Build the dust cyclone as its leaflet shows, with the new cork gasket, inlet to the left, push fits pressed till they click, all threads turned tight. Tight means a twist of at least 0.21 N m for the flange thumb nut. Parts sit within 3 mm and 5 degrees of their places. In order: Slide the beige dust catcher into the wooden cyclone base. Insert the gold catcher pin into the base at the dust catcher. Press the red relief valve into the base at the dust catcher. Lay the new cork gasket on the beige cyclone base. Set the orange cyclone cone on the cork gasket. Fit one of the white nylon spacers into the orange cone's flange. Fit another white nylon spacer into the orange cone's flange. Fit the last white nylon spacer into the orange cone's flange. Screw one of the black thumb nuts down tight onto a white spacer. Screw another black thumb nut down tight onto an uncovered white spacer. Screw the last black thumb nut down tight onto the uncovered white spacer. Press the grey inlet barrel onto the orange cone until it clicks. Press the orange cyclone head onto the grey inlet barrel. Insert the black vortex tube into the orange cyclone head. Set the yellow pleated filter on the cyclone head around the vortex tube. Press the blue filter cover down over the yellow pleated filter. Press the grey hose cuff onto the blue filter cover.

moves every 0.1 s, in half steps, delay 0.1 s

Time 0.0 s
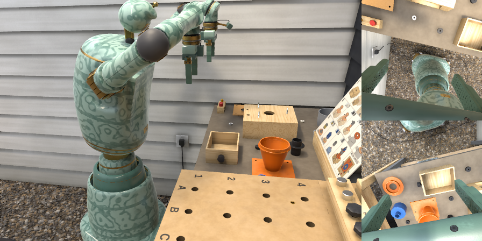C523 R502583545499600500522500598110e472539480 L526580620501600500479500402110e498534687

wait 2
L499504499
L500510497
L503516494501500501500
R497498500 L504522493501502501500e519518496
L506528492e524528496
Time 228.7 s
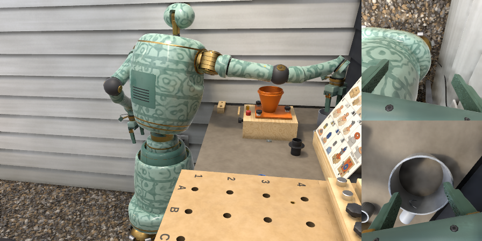C523 R674649616500600500585500553073e602598607 L421718697511599497533499594110e403617645

R499532499
R500528497
R499516499
R499504499500500500528
R500500500
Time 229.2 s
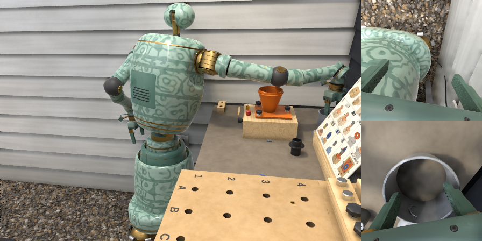C523 R674656615500600500585500552075e602601608 L421718697511599497533499594110e403617645

R499502501
hold
R500502500
hold
hold
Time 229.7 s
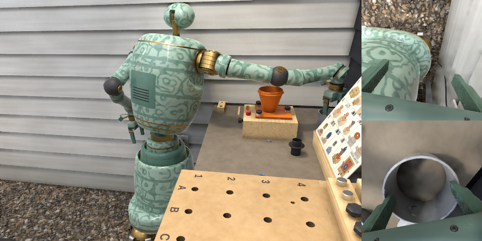C523 R673656615500600500586500552094e602601608 L421718697511599497533499594110e403617645

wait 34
R497478503
R491454505
R474430516
R454420527
R445414532
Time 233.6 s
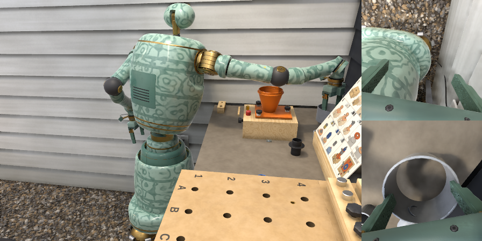C523 R671647617500600500586500552094e600599603 L421718697511599497533499594110e403617645

R444414534
R448420532
R455430528
R465444522
R474460516
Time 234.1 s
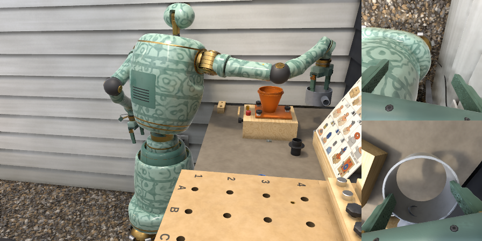C523 R658627626501600500586499552094e597593593 L421718697511599497533499594110e403617645

R487478510
R496492504
hold
hold
hold
hold
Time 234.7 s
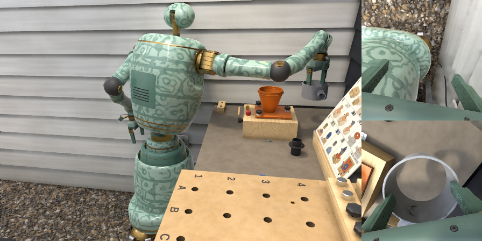C523 R655621629500600500586500552094e597591592 L421718697511599497533499594110e403617645

hold
R497498500
hold
hold
R500498500
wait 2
R499494499 L499498501
R499486499e499484499 L499490501e481490507
R499476499e494474497 L500482500501500499500e470480506
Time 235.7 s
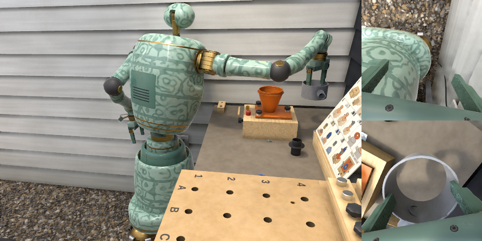C523 R655621629500600500586500552094e597590592 L421718698511599497533499594110e401616646

R499466499e494466500 L500474500e474476502
R497462500e496460501 L500466500e487476495
R497454500e496456501 L500456500e493470490
R499452499e494460503 L500454500e495468491
R500454500500500497500e496458504 L500456500e495470491
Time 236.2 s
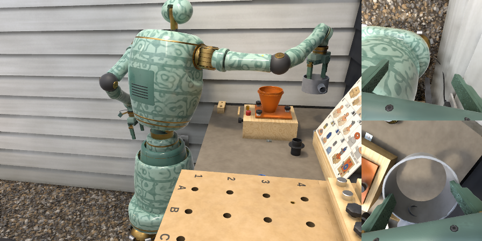C523 R654612628500600501586500551094e596581592 L421710698512599498533498594110e398610645

R499452501e496452504 L500454500e495470491
R497452500e496450504 L499454499e496468490
R500452500e494450505 L499456501e495468491
R500452500e496448507 L499454501e495468491
R500452500e496450507 L500454500e495468491
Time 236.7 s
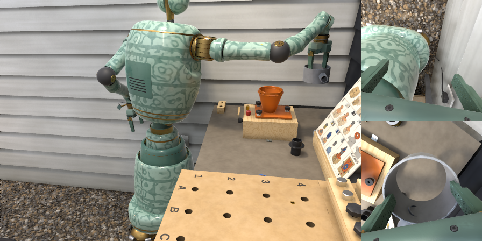C523 R654600628501600501586499551094e595569594 L421698698512599498533498594110e396601643

R499452501e494452505 L499454499e495466491
R499452501e494450505 L499454499e496466493
R499452499e494448505 L499454499e496466493
R499452499e496448507 L500454500e496466493
R499454501e496450507 L500454500e497466494
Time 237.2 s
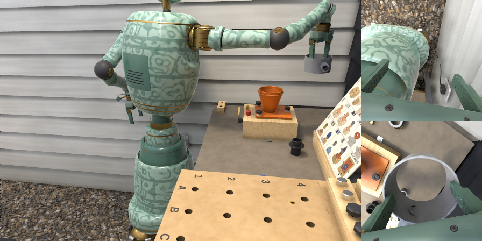C523 R654587628501600501586499551094e594555595 L421685698512599498533498594110e395592640

R499454501e496450507 L500454500e497466494
R500454500e496450507 L500454500e497466494
R500454500e495450510 L500454500e496466496
R500456500500500500500e497450508 L500456500e496466496
R499456501e496452507 L500458500e497468497
